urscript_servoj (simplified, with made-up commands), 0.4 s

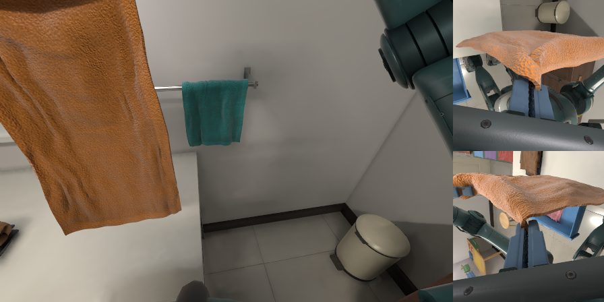R joints 116 14 -54 71 -59 90 60, 391 54 1393, -2 74 -67, 32 -63 -71, 3. L joints 134 50 -81 67 138 -115 36, 390 262 1385, 5 -57 -82, -22 -81 55, 3. Torso joints 395. Base. Camera 114 -13 1338, 79 -12 -60, -15 -99 0
right: servoj([2.0223, 0.2513, -0.9447, 1.2478, -1.0263, 1.5670, 1.0410])
right: rq_move(248)
left: servoj([2.3413, 0.8649, -1.4115, 1.1774, 2.4035, -2.0062, 0.6266])
left: rq_move(247)
set_torso([0.395])
set_base([0.000, 0.000, 0.0000])

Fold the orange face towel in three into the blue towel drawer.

right: servoj([1.9153, 0.3007, -0.9520, 1.2774, -0.9782, 1.5812, 1.0489])
right: rq_move(255)
left: servoj([2.2065, 0.8904, -1.4084, 1.2188, 2.4925, -1.9330, 0.6496])
left: rq_move(255)
